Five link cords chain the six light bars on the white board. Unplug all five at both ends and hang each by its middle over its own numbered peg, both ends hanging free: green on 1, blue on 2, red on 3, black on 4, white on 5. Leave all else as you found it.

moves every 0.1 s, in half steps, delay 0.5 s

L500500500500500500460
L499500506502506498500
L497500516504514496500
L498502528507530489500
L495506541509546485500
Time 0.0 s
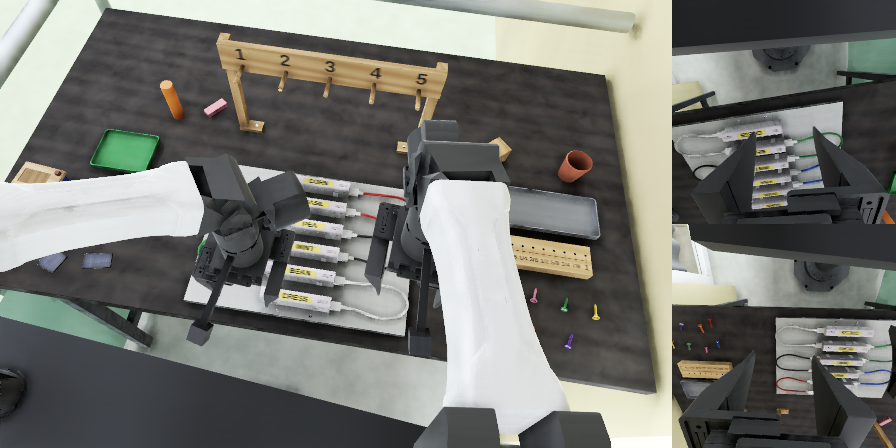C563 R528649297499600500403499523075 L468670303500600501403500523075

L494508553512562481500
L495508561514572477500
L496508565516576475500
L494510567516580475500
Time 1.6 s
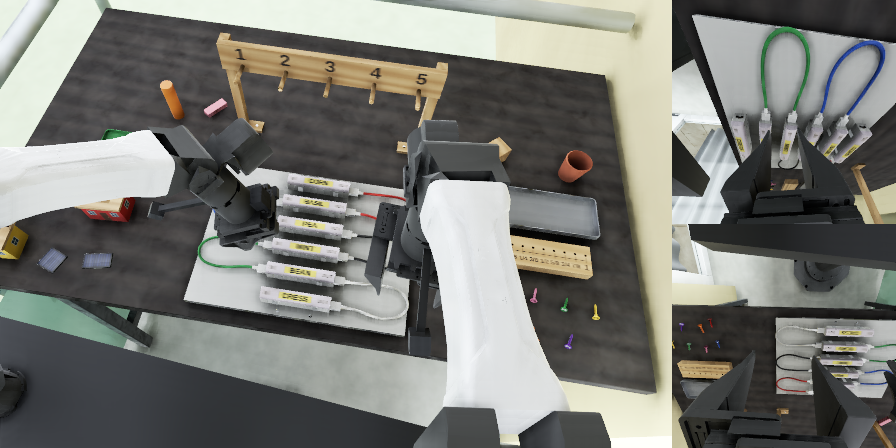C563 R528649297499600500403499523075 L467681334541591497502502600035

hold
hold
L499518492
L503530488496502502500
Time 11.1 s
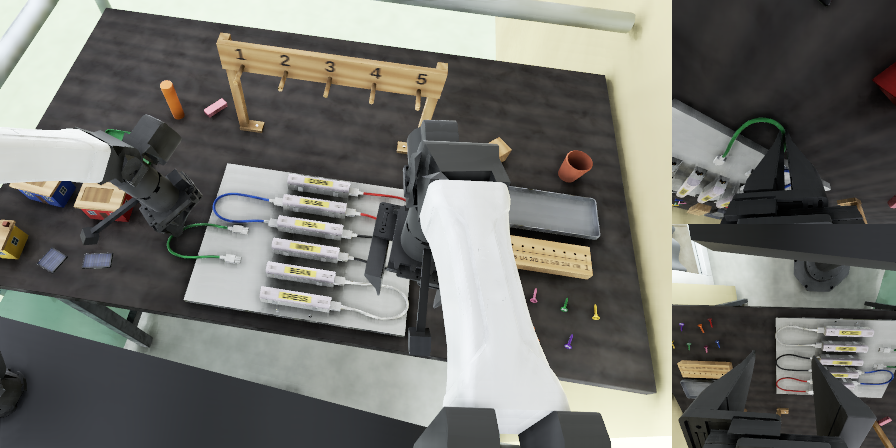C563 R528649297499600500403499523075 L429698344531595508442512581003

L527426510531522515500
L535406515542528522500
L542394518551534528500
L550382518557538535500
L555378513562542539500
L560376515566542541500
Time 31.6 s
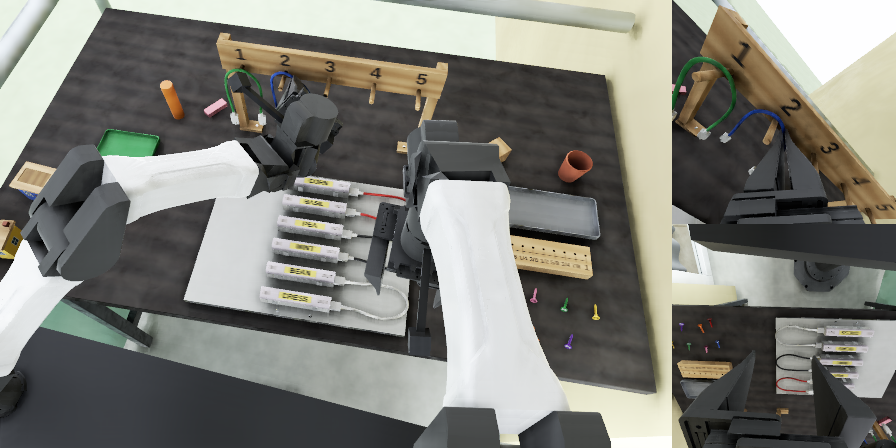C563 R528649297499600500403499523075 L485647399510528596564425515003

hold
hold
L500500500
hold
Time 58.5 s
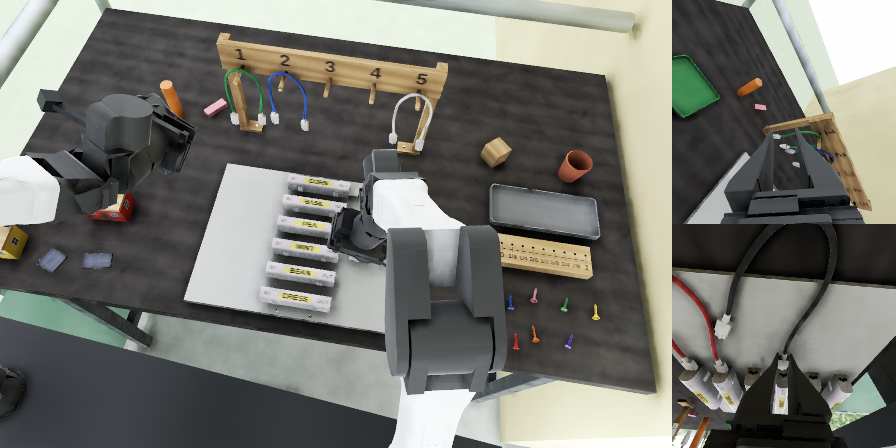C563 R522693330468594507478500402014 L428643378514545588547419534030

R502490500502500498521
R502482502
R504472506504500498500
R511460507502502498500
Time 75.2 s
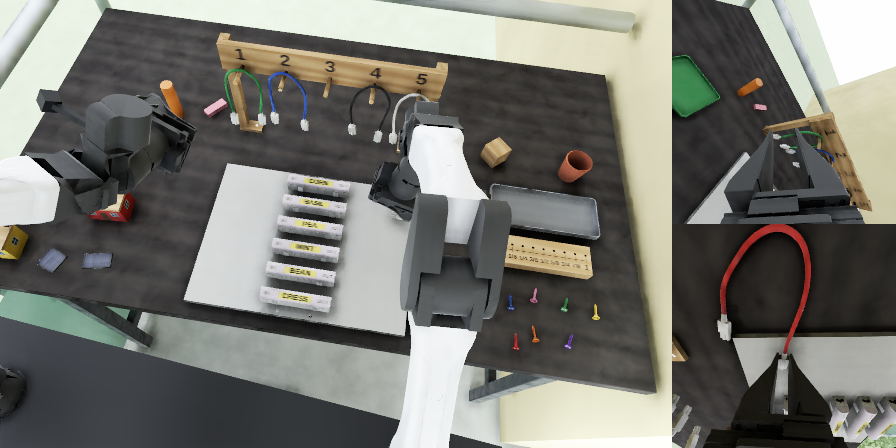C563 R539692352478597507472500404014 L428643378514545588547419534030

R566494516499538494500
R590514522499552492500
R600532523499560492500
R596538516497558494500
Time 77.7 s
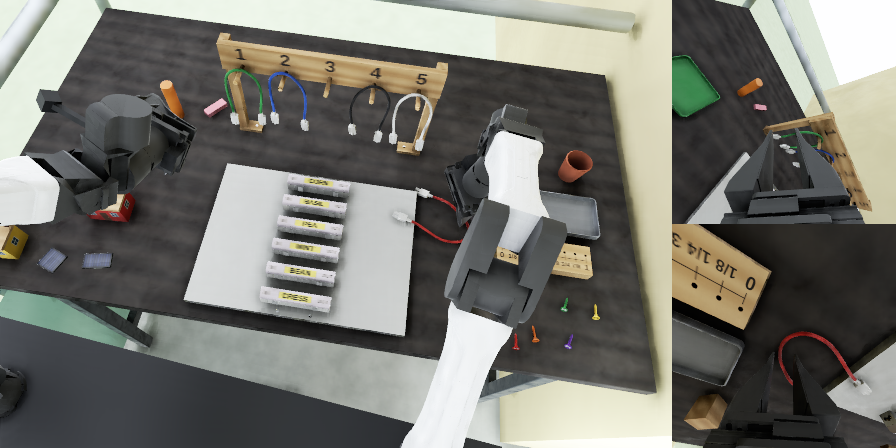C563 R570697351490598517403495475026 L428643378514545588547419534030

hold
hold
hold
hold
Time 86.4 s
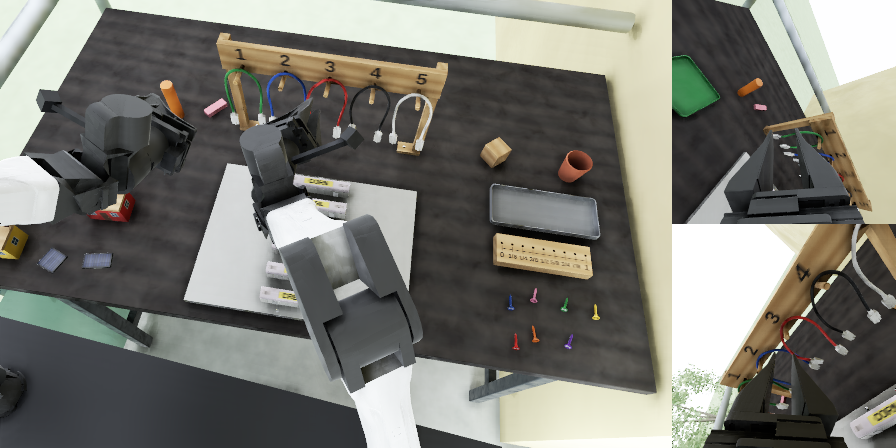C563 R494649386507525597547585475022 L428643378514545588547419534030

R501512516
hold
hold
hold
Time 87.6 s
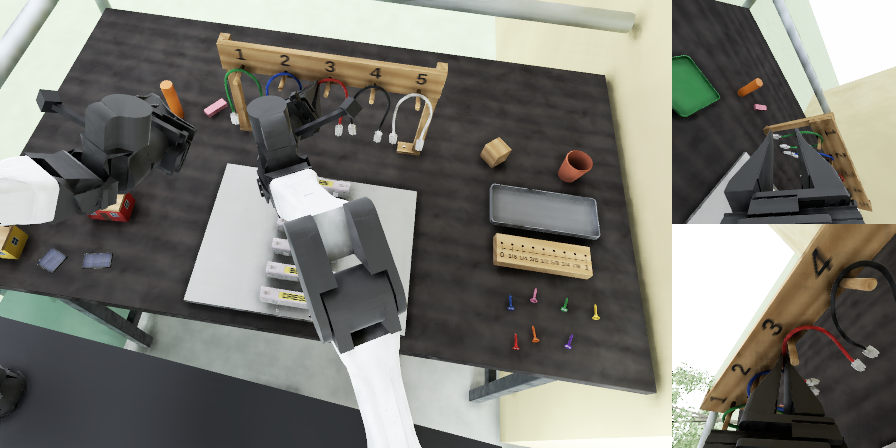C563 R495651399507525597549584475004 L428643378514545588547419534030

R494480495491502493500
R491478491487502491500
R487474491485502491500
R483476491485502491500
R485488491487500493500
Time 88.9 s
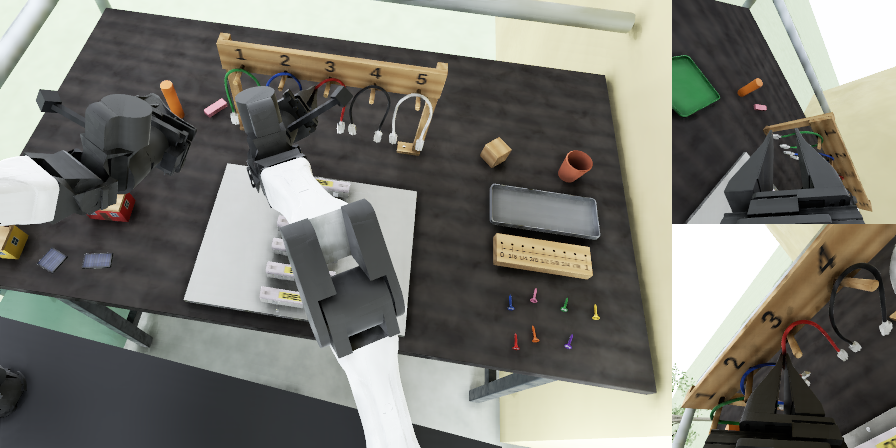C563 R493653397511539592555574462004 L428643378514545588547419534030

hold
hold
hold
R500500500
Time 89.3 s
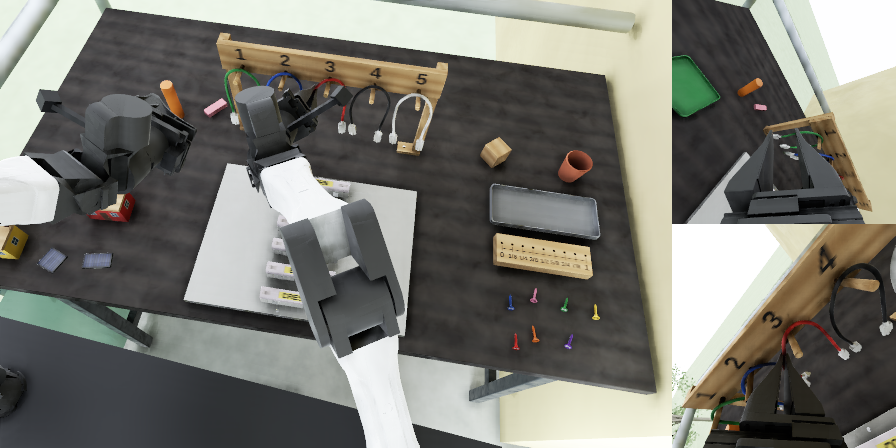C563 R493653397511538592555575462004 L428643378514545588547419534030

hold
hold
hold
R500500500500500500520
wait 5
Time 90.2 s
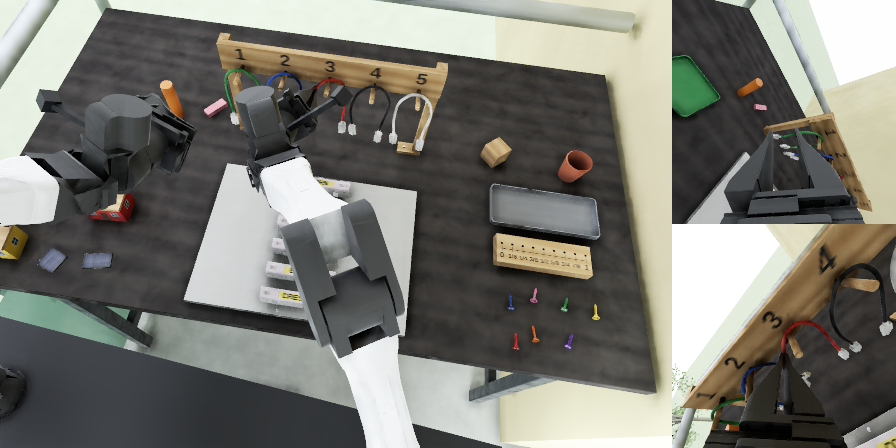C563 R494653397512538592555575462004 L428643378514545588547419534030

hold
hold
R494490482
R493482460502500502500
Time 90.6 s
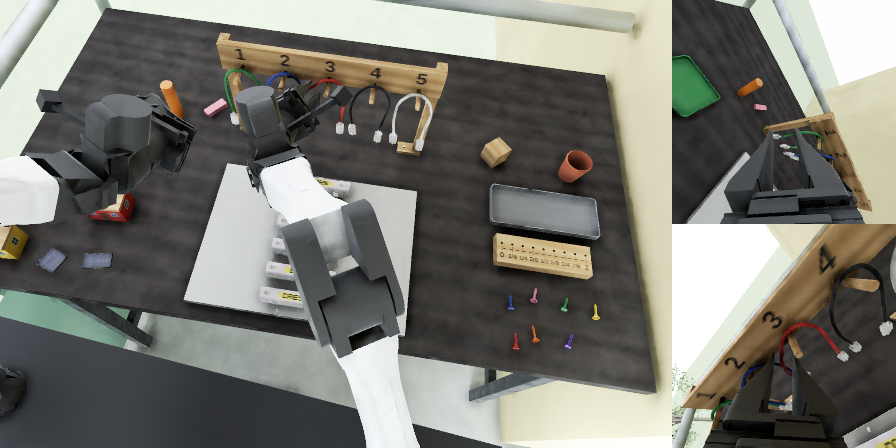C563 R494653397512538592555575462024 L428643378514545588547419534030

R497470422503502506500
R503458391505506512500
R509446377508510519500
R518444378508512525500
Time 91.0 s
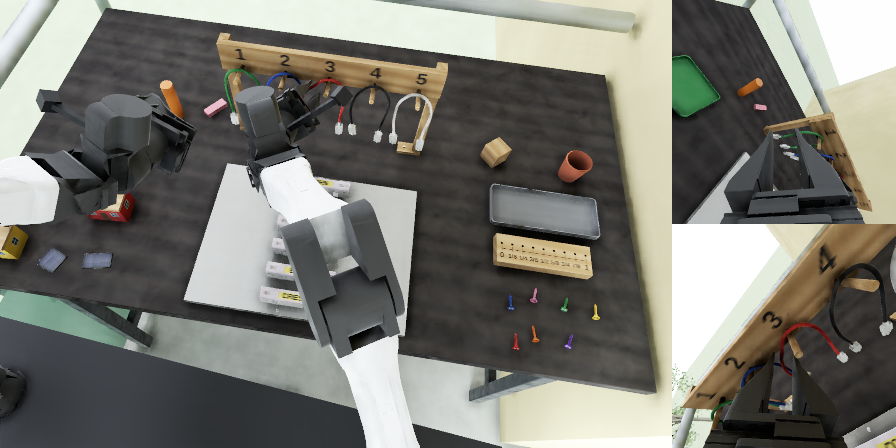C563 R494652397511538592555575462024 L428643378514545588547419534030

R519456400508510523500
R516472426506508520500
R510488455503506512500
hold
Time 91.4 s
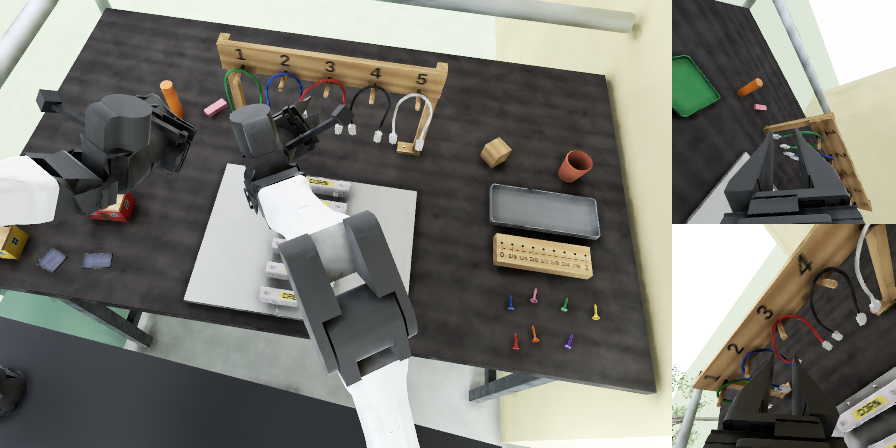C563 R494650384512540591552576460024 L428643378514545588547419534030

hold
hold
hold
hold
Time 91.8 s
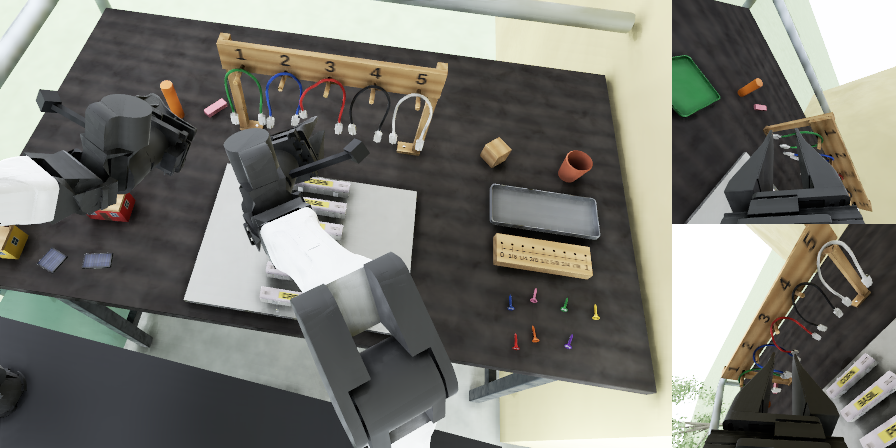C563 R496644369511538592540583460024 L428643378514545588547419534030

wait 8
R487500509504498502476
R474514526506492503500
R460530550512488505500
R448544571519486506500
R443554583523484508500
R447558589525484510500
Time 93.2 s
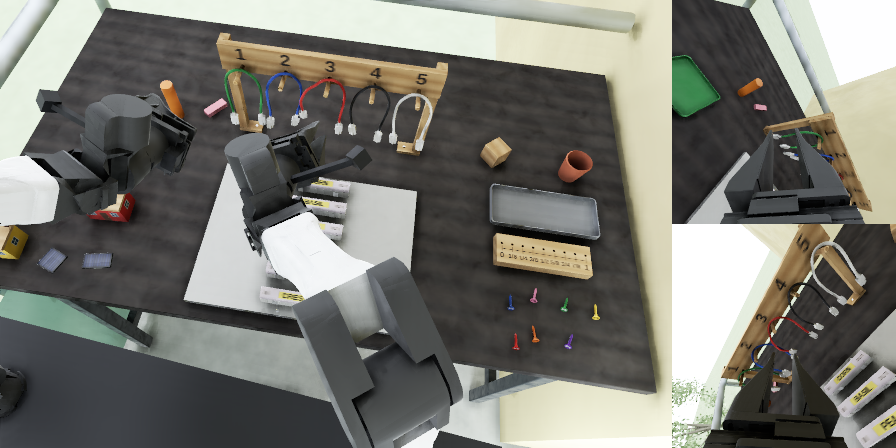C563 R497645368512539591539583460024 L428643378514545588547419534030

R456554590523486510500
R472546589519488506500
R491538579
R504534572
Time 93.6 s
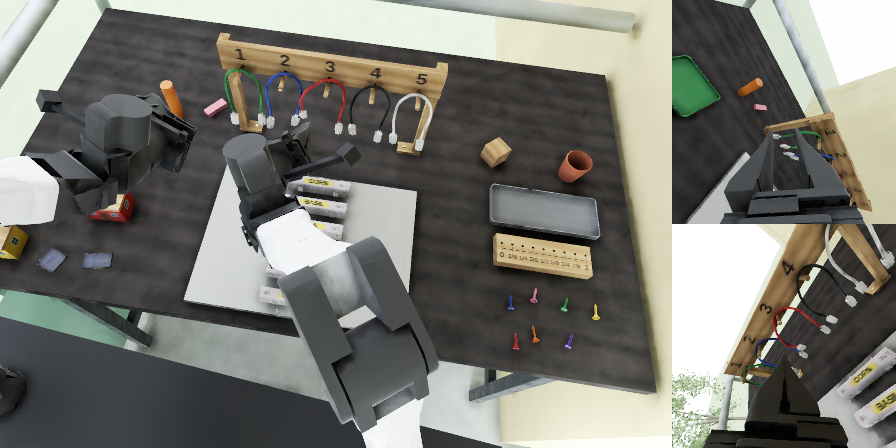C563 R491650376505532595538587468000 L428643378514545588547419534030

R509526561
R510522551
R507518538
R506516526
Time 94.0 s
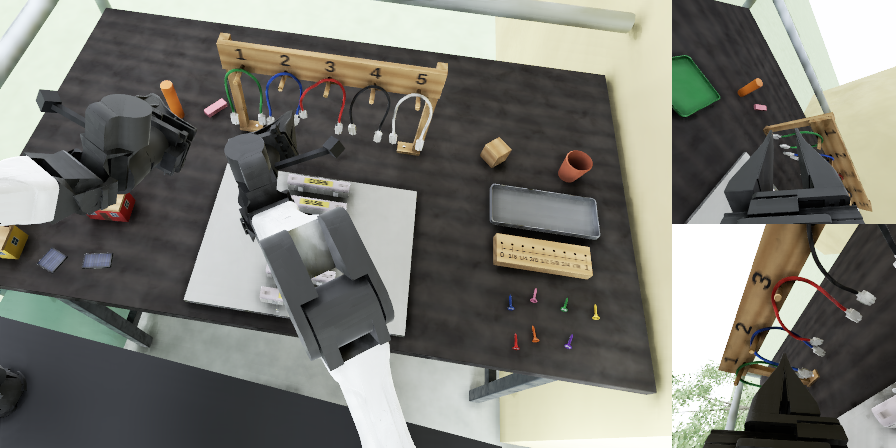C563 R483658390496521598536592482000 L428643378514545588547419534030

hold
R503514510
hold
hold
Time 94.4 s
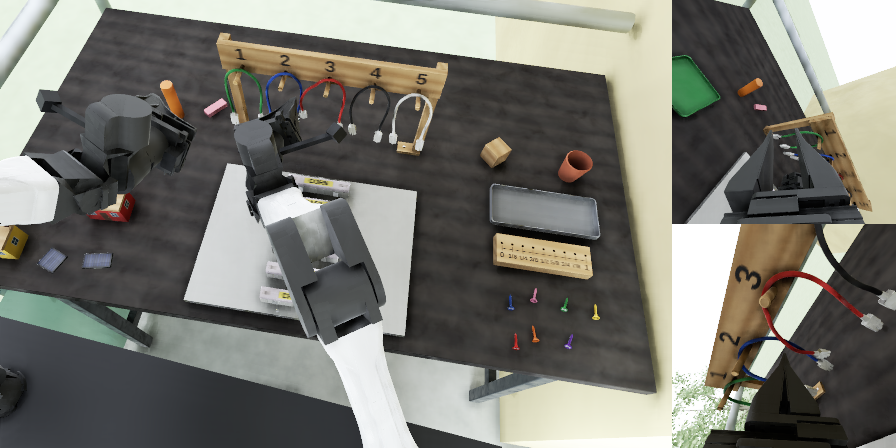C563 R484660399496518598535592484000 L428643378514545588547419534030

R510504501498498500500
R518496498500498500500
R528492496
R532488493502500500500
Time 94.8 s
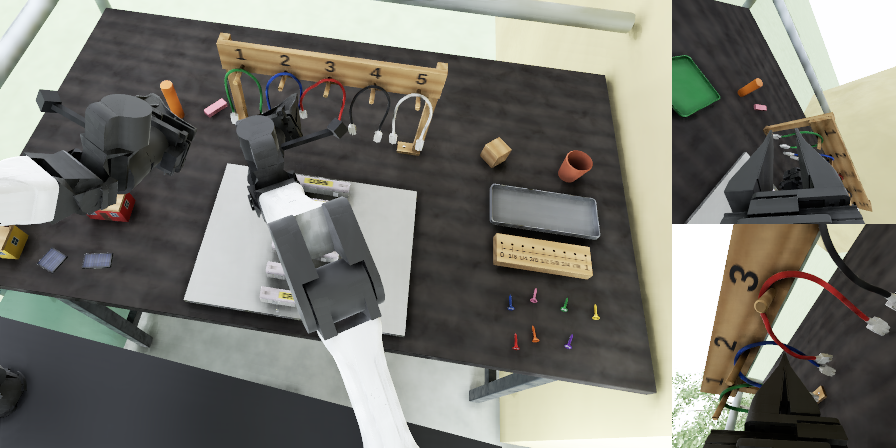C563 R485661402496518598535592484000 L428643378514545588547419534030

R528478496
R522470498
hold
hold
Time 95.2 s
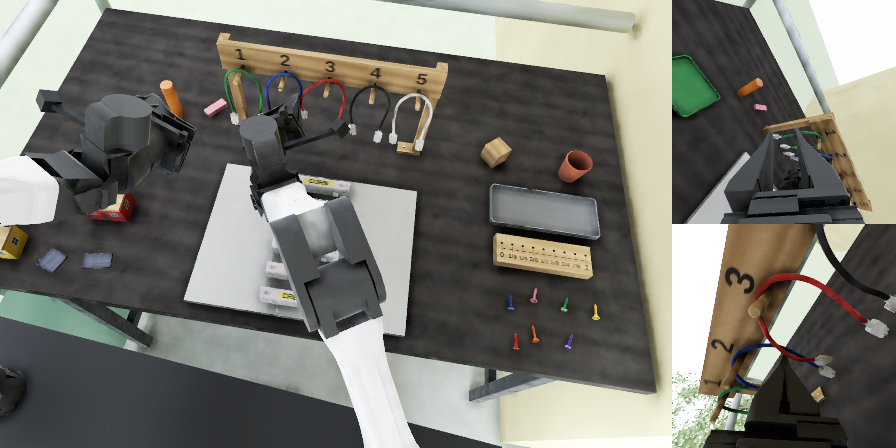C563 R486661402495519598535592484000 L428643378514545588547419534030

hold
hold
hold
hold
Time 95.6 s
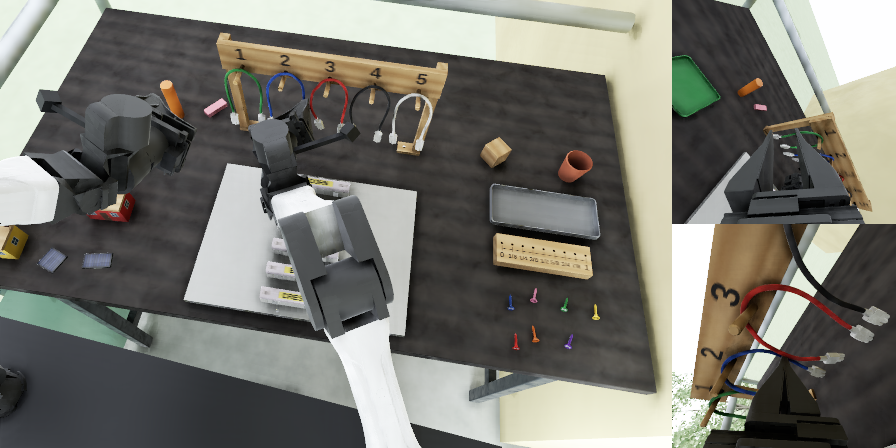C563 R490663401495520598535592483000 L428643378514545588547419534030

R499474490
R494472476
R490474457504500502500
R487474437502500502500
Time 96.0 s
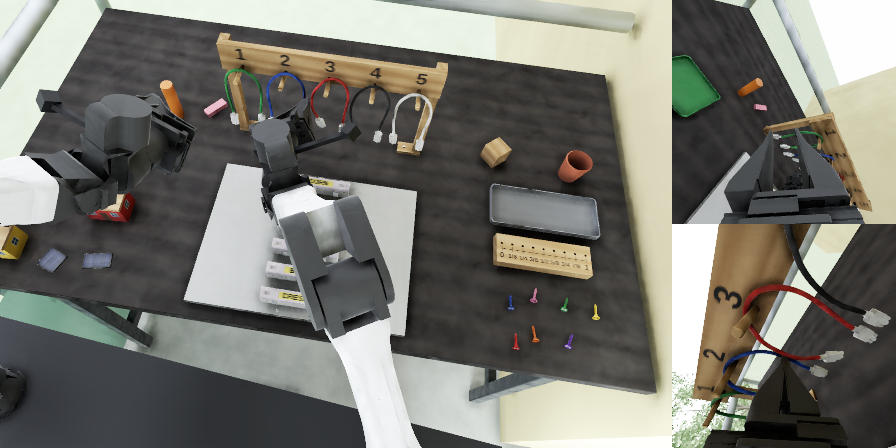C563 R490663401495520598535592483000 L428643378514545588547419534030

R490468411
R501462392502500502530
R514458386
R525458391
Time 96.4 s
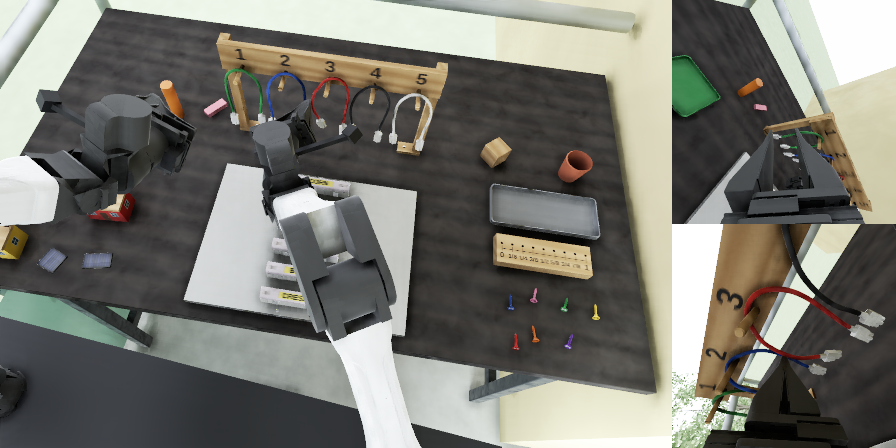C563 R490662399495520598535592483000 L428643378514545588547419534030

R525466412
R519474436
R509482463
R504486480
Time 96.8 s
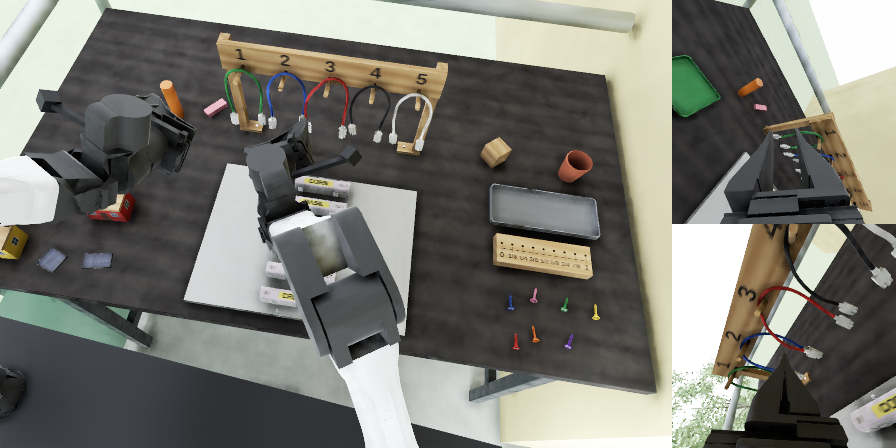C563 R489659384495521598535592482009 L428643378514545588547419534030

hold
hold
hold
hold
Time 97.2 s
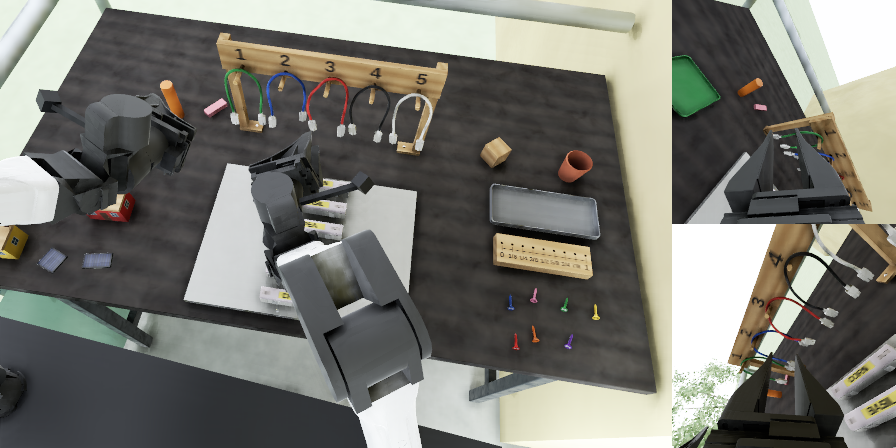C563 R493655370495520598535592483030 L428643378514545588547419534030

hold
hold
hold
hold
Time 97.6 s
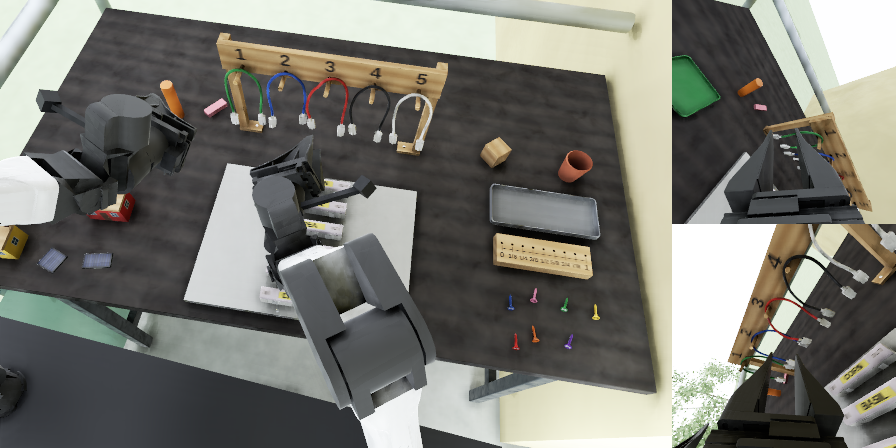C563 R494656369495521598536592482030 L428643378514545588547419534030

hold
hold
hold
hold
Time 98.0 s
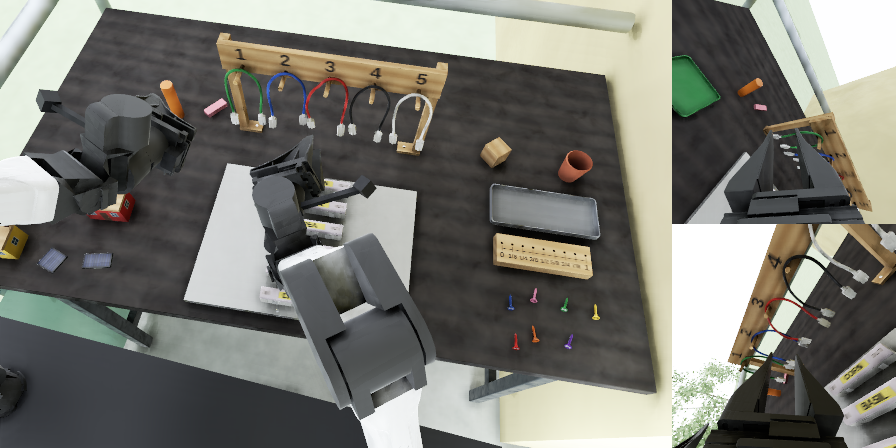C563 R493656369495521598536592482030 L428643378514545588547419534030

hold
hold
hold
hold
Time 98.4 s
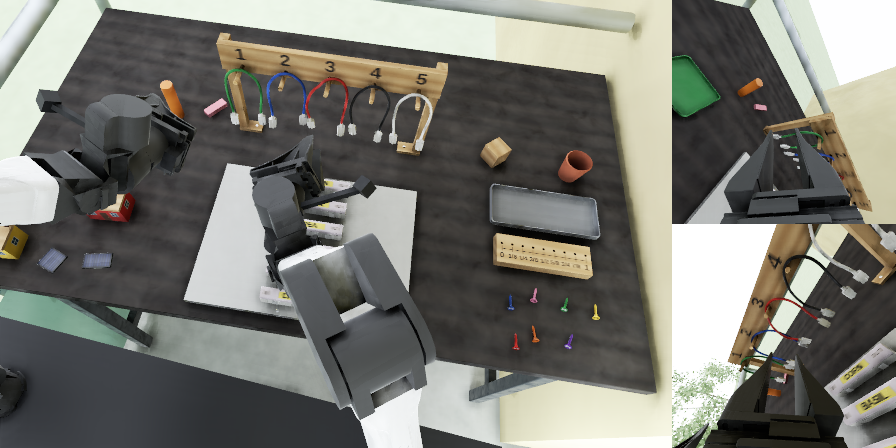C563 R493656369495521598536592482030 L428643378514545588547419534030

hold
hold
hold
hold
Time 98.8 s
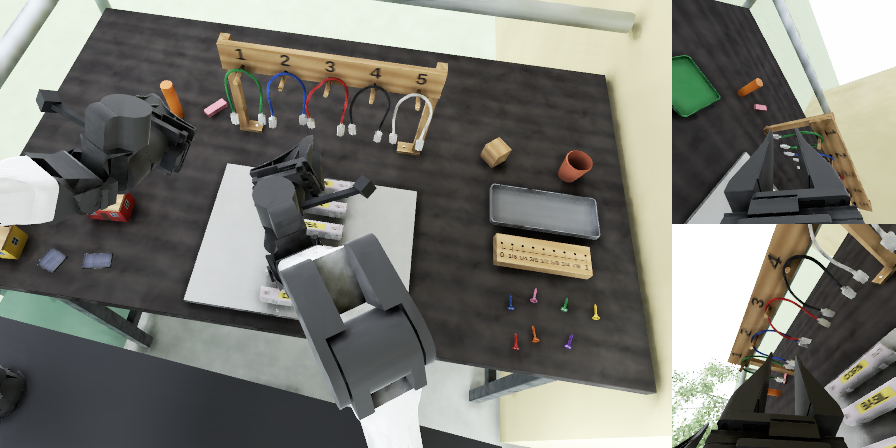C563 R493656369495521598536592482030 L428643378514545588547419534030

done
